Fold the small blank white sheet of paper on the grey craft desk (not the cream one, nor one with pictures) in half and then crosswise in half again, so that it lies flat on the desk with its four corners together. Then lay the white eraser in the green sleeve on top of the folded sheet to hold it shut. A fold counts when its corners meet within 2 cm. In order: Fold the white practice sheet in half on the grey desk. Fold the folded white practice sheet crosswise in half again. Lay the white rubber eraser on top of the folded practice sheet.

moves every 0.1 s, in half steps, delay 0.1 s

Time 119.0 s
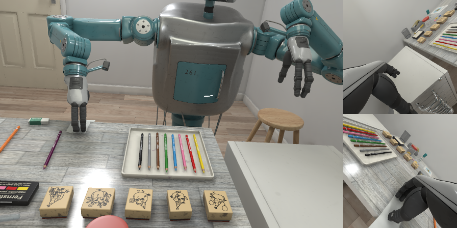C525 R442592415500600503520503402035t513517626i521567626m504567626e400540499 L590554428500600500494500600096t515512623i521394624m504394625e648546465

hold
R499510503496500500500
R499510503492500498500
R501510502495498499500
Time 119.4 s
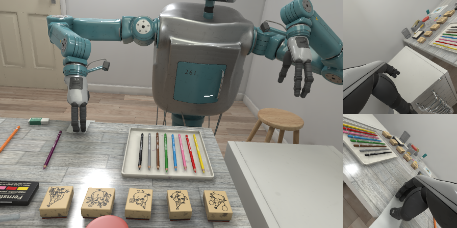C525 R442592415500600500520500402028t514523625i521567626m504566626e400537501 L590554428500600500494500600096t515512623i521394624m504394625e648546465

R504510495
R506510487500500500500
R509510483
R509510480
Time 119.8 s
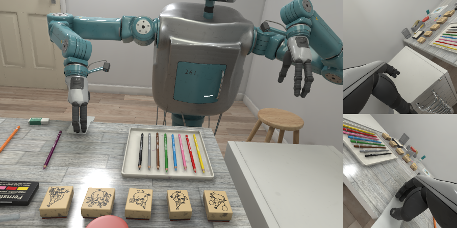C525 R443592413500600499520499402029t514523624i521567626m504567626e400540499 L590554428500600500494500600096t515512623i521394624m504394625e648546465

R511510479
R510510478
R509510480
R507510484
